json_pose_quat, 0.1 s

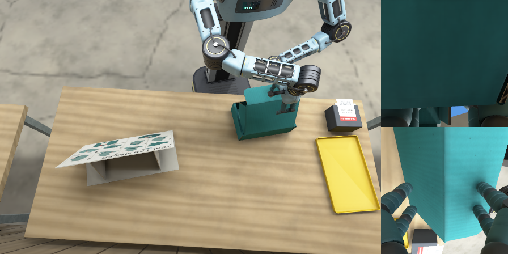R 478 24 1000, -15 0 -99, -99 0 15, 84, tips 19 -50 131, 19 50 131, -19 50 131, -19 -50 131. L 481 117 902, 99 10 -5, -10 99 -6, 0, tips 19 9 130, 19 -4 129, -19 -8 130, -19 5 130. Base. Camera 815 -408 1857, -32 6 -95, 18 98 0
{"right": {"position": [0.478, 0.024, 1.000], "rotation": [0.052, 0.705, -0.705, -0.053], "gripper": 0.084, "thumb": [0.019, -0.050, 0.131], "index": [0.019, 0.050, 0.131], "middle": [-0.019, 0.050, 0.131], "ring": [-0.019, -0.050, 0.131]}, "left": {"position": [0.481, 0.117, 0.902], "rotation": [0.691, -0.059, 0.721, 0.014], "gripper": 0.000, "thumb": [0.019, 0.009, 0.130], "index": [0.019, -0.004, 0.129], "middle": [-0.019, -0.008, 0.130], "ring": [-0.019, 0.005, 0.130]}, "base": [0.000, 0.000, 0.000]}

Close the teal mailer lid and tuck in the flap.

{"right": {"position": [0.485, 0.024, 0.960], "rotation": [0.100, 0.700, -0.700, -0.099], "index": [0.019, 0.051, 0.131], "middle": [-0.019, 0.051, 0.131], "ring": [-0.019, -0.051, 0.131]}, "left": {"position": [0.482, 0.118, 0.903], "rotation": [0.688, -0.060, 0.723, 0.015], "thumb": [0.019, -0.010, 0.120], "index": [0.019, 0.026, 0.106], "middle": [-0.019, 0.021, 0.111], "ring": [-0.019, -0.029, 0.103]}}
